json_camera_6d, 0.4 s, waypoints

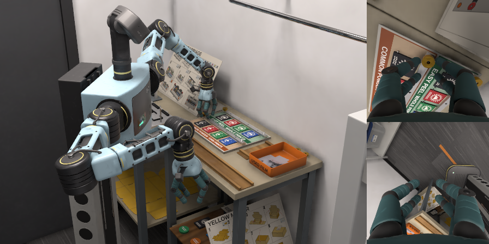R 29 219 1432, 19 90 39, -95 7 29, 30, tips 19 -23 131, 19 23 131, -19 23 131, -19 -23 131. L 115 -40 2325, 3 90 43, 55 -37 75, 27, tips 18 22 131, 19 -21 131, -19 -22 131, -19 21 131. Base. Camera 1018, -2 -90 -44
{"right": {"position": [0.029, 0.219, 1.432], "rotation": [-0.237, 0.429, -0.872, -0.954, 0.068, 0.293], "gripper": 0.030, "thumb": [0.019, -0.023, 0.131], "index": [0.019, 0.023, 0.131], "middle": [-0.019, 0.023, 0.131], "ring": [-0.019, -0.023, 0.131]}, "left": {"position": [0.115, -0.040, 2.325], "rotation": [-0.835, -0.210, 0.510, 0.550, -0.374, 0.747], "gripper": 0.027, "thumb": [0.018, 0.022, 0.131], "index": [0.019, -0.021, 0.131], "middle": [-0.019, -0.022, 0.131], "ring": [-0.019, 0.021, 0.131]}, "base": [0.000, 0.000, 0.000]}

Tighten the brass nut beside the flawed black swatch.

{"right": {"position": [0.029, 0.219, 1.432], "rotation": [-0.237, 0.431, -0.871, -0.954, 0.068, 0.293], "gripper": 0.030, "thumb": [0.019, -0.023, 0.131], "index": [0.019, 0.024, 0.131], "middle": [-0.019, 0.023, 0.131], "ring": [-0.019, -0.023, 0.131]}, "left": {"position": [0.117, -0.047, 2.339], "rotation": [-0.948, 0.193, -0.254, -0.314, -0.412, 0.856], "gripper": 0.027, "thumb": [0.018, 0.022, 0.131], "index": [0.019, -0.022, 0.131], "middle": [-0.019, -0.021, 0.131], "ring": [-0.019, 0.021, 0.131]}, "base": [0.000, 0.000, 0.000]}
